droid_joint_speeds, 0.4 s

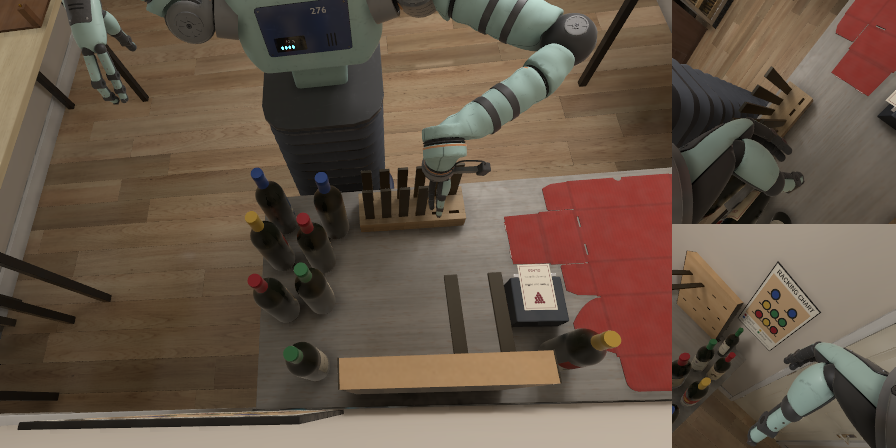R joints 11 143 31 106 157 -87 64, 329 -236 687, 0 0 -100, 100 0 0, 81, tips 13 -10 103, 18 89 104, 3 90 105. L joints 60 73 -67 121 108 -92 -94, 404 257 274, 65 -6 -76, 76 -1 65, 26, tips 13 -20 104, 17 -59 106, 3 -59 106. Torso joints 404. Base. Camera 797 129 1140, -39 -10 -91, 2 99 -12

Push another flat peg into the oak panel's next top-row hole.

[0.00, 0.00, 0.00, 0.00, 0.00, 0.00, 0.00, 0.00, 0.000, 0.000, 0.000, 0.000, 0.000, 0.000, 0.000, 0.000, 0.000, 0.20, -0.14, -0.22, -0.26, 0.79, -0.38, 0.05, 0.67, 0.000, 0.000, 0.000, 0.000, 0.000, 0.000, 0.000, 0.000, 0.000, 0.000, 0.000, 0.000, 0.000]
